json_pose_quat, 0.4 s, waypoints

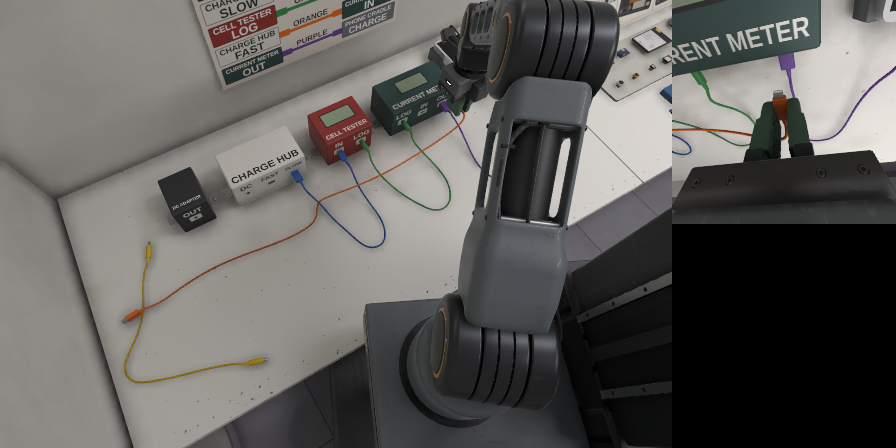R -59 -519 96, -1 1 -100, -91 -42 0, 11. Base. Camera 230 64 793, -2 -43 -90, -100 7 -1
{"arm": {"position": [-0.059, -0.519, 0.096], "rotation": [0.002, -0.842, 0.539, 0.005], "gripper": 0.011}, "base": [0.000, 0.000, 0.000]}

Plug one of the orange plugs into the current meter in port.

{"arm": {"position": [-0.041, -0.518, 0.081], "gripper": 0.001}}
